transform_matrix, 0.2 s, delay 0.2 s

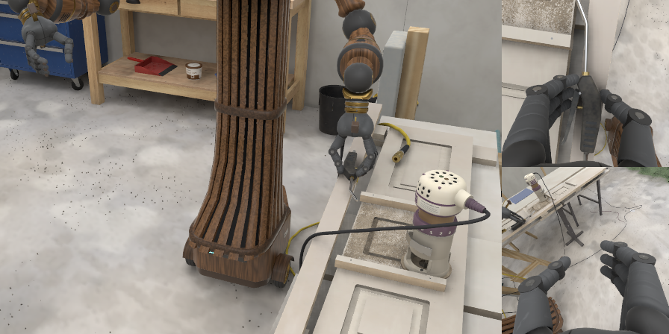R 681 -266 1119, 45 72 -52, 78 -61 -17, 46, tips 0 -32 145, 23 31 147, 0 31 147, -23 31 147. L 558 518 899, 30 10 -95, 9 -99 -8, 37, tips 0 31 145, 23 -18 146, 0 -24 146, -23 -28 146. Camera 1917 706 1611, -84 -29 -47, -34 94 3
right matrix: 0.439 0.777 0.452 0.681 0.332 -0.607 0.722 -0.266 0.835 -0.167 -0.524 1.119; gripper: 0.046; thumb: 0.000 -0.032 0.145; index: 0.023 0.031 0.147; middle: 0.000 0.031 0.147; ring: -0.023 0.031 0.147
left matrix: 0.949 0.087 0.304 0.558 0.058 -0.993 0.102 0.518 0.310 -0.079 -0.947 0.899; gripper: 0.037; thumb: 0.000 0.031 0.145; index: 0.023 -0.018 0.146; middle: 0.000 -0.024 0.146; ring: -0.023 -0.028 0.146

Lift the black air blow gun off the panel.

right matrix: 0.493 0.750 0.440 0.685 0.304 -0.623 0.721 -0.255 0.815 -0.222 -0.535 1.111; index: 0.023 0.031 0.146; middle: 0.000 0.031 0.146; ring: -0.023 0.031 0.146
left matrix: 0.949 0.087 0.304 0.556 0.059 -0.993 0.099 0.512 0.311 -0.076 -0.948 0.927; gripper: 0.022; thumb: 0.000 0.018 0.141; index: 0.023 -0.012 0.144; middle: 0.000 -0.017 0.144; ring: -0.023 -0.024 0.145
